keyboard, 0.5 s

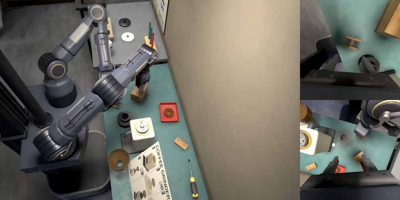R -18 1017 708, -20 97 -12, -53 -1 85, 72. L -165 1179 707, 0 100 -1, 98 0 -17, 72. Base. Camera 1281, 5 85 52, 100 -5 0

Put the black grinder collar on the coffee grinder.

R> a19 r10 s112 k3 e40 j17 L> d22 r15 s22 q40
